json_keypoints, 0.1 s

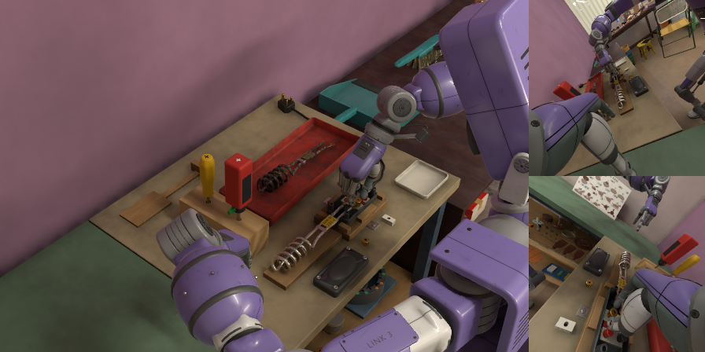R 457 -93 906, 0 0 -100, 10 100 0, 9, tips 15 30 124, 15 65 125, 7 43 73, -10 40 65. L 435 324 984, 1 0 -100, -23 97 0, 66, tips 15 8 124, 16 -102 125, 6 -43 74, -10 -40 66. Base. Camera -154 909 1926, 51 -57 -64, -74 -68 2
{"right": {"points": [457.2, -92.3, 1025.8, 455.7, -106.9, 905.8, 458.5, -78.1, 905.8], "thumb": [15.1, 30.1, 123.9], "index": [15.3, 64.9, 125.2], "middle": [6.8, 43.2, 72.8], "ring": [-10.0, 40.5, 65.1]}, "left": {"points": [433.8, 323.7, 1104.3, 425.2, 365.5, 984.2, 444.5, 281.8, 984.4], "thumb": [15.4, 8.2, 124.2], "index": [15.6, -101.8, 125.1], "middle": [6.1, -43.5, 74.0], "ring": [-10.1, -40.3, 65.9]}, "base": [0.0, 0.0, 0.000]}

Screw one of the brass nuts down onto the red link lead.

{"right": {"points": [457.2, -92.1, 1025.4, 461.7, -106.6, 905.4, 452.5, -77.9, 905.4], "thumb": [14.5, 29.1, 124.0], "index": [15.6, 64.2, 125.1], "middle": [5.8, 43.0, 73.8], "ring": [-10.2, 40.1, 65.8]}, "left": {"points": [433.9, 323.9, 1103.8, 425.2, 365.7, 983.7, 444.5, 282.2, 983.8], "thumb": [15.4, 8.0, 124.3], "index": [15.7, -101.6, 125.0], "middle": [6.1, -43.7, 73.8], "ring": [-10.1, -40.3, 66.0]}}
